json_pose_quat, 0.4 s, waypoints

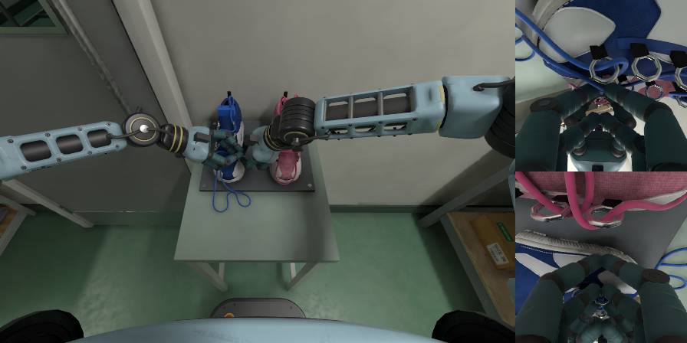R 509 23 902, 30 44 -85, -94 -2 -34, 0, tips 19 -5 131, 19 7 131, -19 8 131, -19 -8 131. L 499 62 928, 21 -79 -58, 95 3 30, 3, tips 19 10 131, 19 -9 131, -19 -8 130, -19 5 131. Base. Head 0 55. Camera 141 1 1369, 56 0 -83, 0 -100 0
{"right": {"position": [0.509, 0.023, 0.902], "rotation": [0.273, -0.712, 0.646, 0.037], "gripper": 0.000, "thumb": [0.019, -0.005, 0.131], "index": [0.019, 0.007, 0.131], "middle": [-0.019, 0.008, 0.131], "ring": [-0.019, -0.008, 0.131]}, "left": {"position": [0.499, 0.062, 0.928], "rotation": [0.409, 0.666, 0.589, -0.204], "gripper": 0.003, "thumb": [0.019, 0.010, 0.131], "index": [0.019, -0.009, 0.131], "middle": [-0.019, -0.008, 0.130], "ring": [-0.019, 0.005, 0.131]}, "base": [0.000, 0.000, 0.000], "head": [0.001, 0.959]}

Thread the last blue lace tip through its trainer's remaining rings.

{"right": {"rotation": [0.266, -0.713, 0.648, 0.034], "thumb": [0.019, -0.003, 0.129], "index": [0.019, 0.003, 0.129], "middle": [-0.019, 0.003, 0.129], "ring": [-0.019, -0.004, 0.129]}, "left": {"rotation": [0.411, 0.668, 0.585, -0.207], "gripper": 0.016, "thumb": [0.019, 0.015, 0.131], "index": [0.019, -0.016, 0.131], "middle": [-0.019, -0.015, 0.131], "ring": [-0.019, 0.015, 0.131]}, "base": [0.000, 0.000, -0.001]}
